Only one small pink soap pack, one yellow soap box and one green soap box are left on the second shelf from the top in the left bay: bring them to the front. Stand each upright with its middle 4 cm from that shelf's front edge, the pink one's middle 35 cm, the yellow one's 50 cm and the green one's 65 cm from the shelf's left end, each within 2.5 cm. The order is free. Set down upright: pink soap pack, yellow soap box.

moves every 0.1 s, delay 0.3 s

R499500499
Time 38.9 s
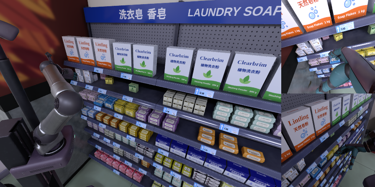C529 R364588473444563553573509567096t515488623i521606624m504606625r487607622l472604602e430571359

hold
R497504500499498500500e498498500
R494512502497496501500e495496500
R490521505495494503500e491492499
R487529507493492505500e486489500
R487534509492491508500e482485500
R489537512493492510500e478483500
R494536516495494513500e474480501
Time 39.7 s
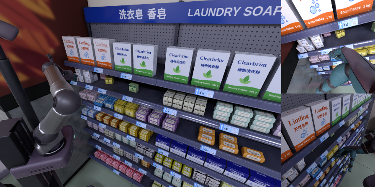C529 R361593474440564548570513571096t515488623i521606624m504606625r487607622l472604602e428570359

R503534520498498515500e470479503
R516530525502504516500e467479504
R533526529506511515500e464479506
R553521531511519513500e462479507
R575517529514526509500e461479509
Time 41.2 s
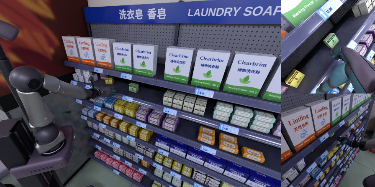C529 R439618483497532595600504502096t515488623i521606624m504606625r487607622l472604602e390549368

R519497477499511495500
R507498489
hold
R499500499500501500500
R499499499
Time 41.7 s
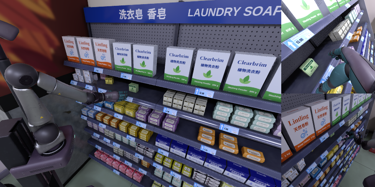C529 R461617465531532589595490471096t515488623i521606624m504606625r487607622l472604602e383547372

hold
R500499500
R504500507501500500500
R509502514501501499500
R515505523502502498500
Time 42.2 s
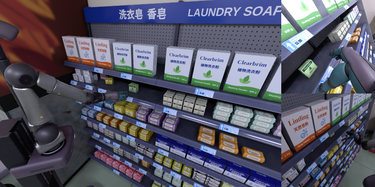C529 R461617465532532589595489469096t515488623i521606624m504606625r487607622l472604602e382547372

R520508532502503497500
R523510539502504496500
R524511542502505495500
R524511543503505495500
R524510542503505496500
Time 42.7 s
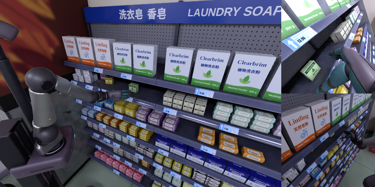C529 R466618474535529589594488467096t515488623i521606624m504606625r487607622l472604602e400551372

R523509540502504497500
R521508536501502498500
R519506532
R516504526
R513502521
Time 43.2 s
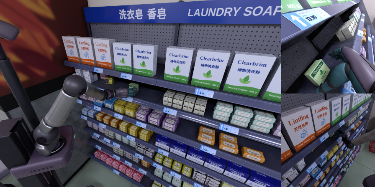C529 R477622493543524587590484460096t515488623i521606624m504606625r487607622l472604602e425564386

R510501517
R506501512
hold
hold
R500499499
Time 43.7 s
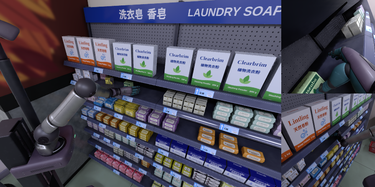C529 R484624504543524587590483460096t515488623i521606624m504606625r487607622l472604602e432572395

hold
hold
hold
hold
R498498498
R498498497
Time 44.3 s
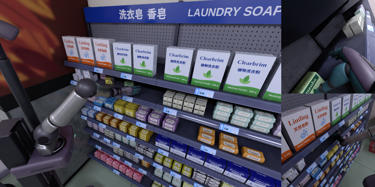C529 R485624505543524587590483460096t515488623i521606624m504606625r487607622l472604602e433573396

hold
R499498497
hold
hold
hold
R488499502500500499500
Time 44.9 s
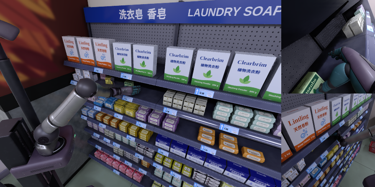C529 R484624504543524587590483460096t515488623i521606624m504606625r487607622l472604602e433573396

R476499507500499498500
R468500513501498497500
R469500517501498496500
R478500521
R488500522501499498500
R496499521e506513517
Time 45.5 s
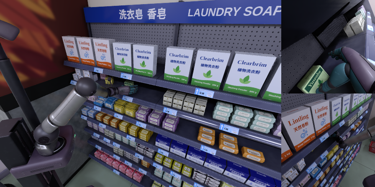C529 R477624507542522588590481461096t515488623i521606624m504606625r487607622l472604602e432572398

R500499517501500499500
R501499511
hold
hold
R499499498
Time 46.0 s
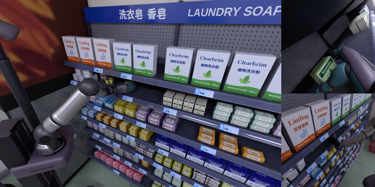C529 R473624517542520588590479462096t515488623i521606624m504606625r487607622l472604602e433576406

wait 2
Rt500511501i500489501m500488500r500488500l500491504
hold
Rt500513501i500487500m500488500r500489500
Rt500512500i500489500m500488500r500488500l501492503
Rt500509500i500494500m500493500r500493500l501490503
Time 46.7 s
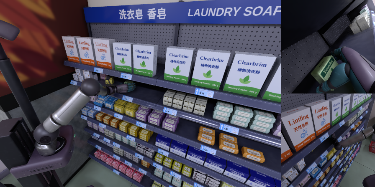C529 R474624518542520588590479462096t515491624i521602625m504603625r488603622l472602604e433577407

Rt500505500i500499500m500501500r500496500l500495502
Rt500511501i500494501m500502500
Rt501518500i500490501m500499500
R499497498501500499500i500489501
R499495498502500499500t501517499i500485500m500495500r500498500l500498500
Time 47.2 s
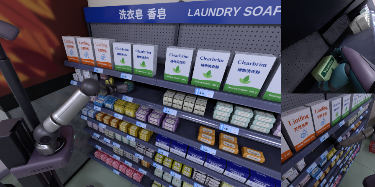C529 R474624518542520588590479462071t515504624i521591625m504590625r488587622l472588609e433577407

R499493497504500498500
R498492496505500498500r500498500
R497491494505500497500
R496491490505500497500
R493491483
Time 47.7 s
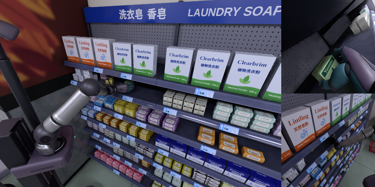C529 R474624517542518589590479461069t514506625i521591625m504589626r488586622l472587609e433577407

R489494473503501499500t503518499
R486497467500501500500
R485498465496502502500
R487500469494502503500
R489503476494501503500
